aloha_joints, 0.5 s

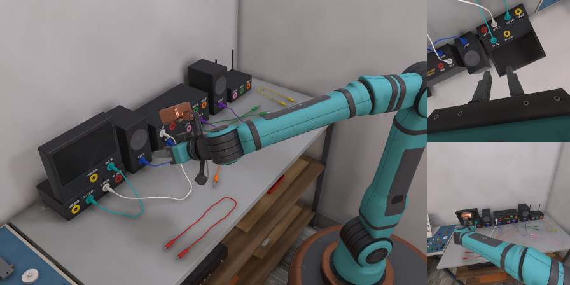R joints -48 -8 110 -65 44 95, 603 390 259, 89 6 -45, 5 97 23, 30. Camera -19 1035 955, 46 -66 -60, -83 -56 -2
[-0.834, -0.139, 1.928, -1.131, 0.760, 1.659, 0.27]

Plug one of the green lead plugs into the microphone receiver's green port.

[-0.820, -0.322, 1.958, -1.042, 0.880, 1.695, 0.27]
